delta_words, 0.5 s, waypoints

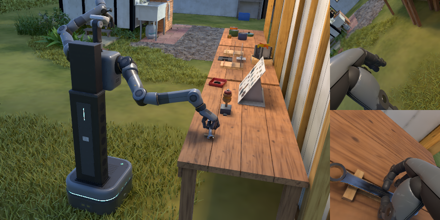R 297 849 1646, 1 100 -2, 92 -2 -38, 2, tips 17 34 108, 25 60 109, 6 45 63, -14 43 56. L -444 466 2688, 0 100 0, -31 0 -95, 96, tips 17 13 122, 29 -106 123, 6 -107 125, -18 -107 121. Base. Camera 1719, 2 41 91, 100 -4 0

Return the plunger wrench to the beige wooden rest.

R down 6 close 2t502509495i499495498m500500500r500500500 L right 0 B500500500
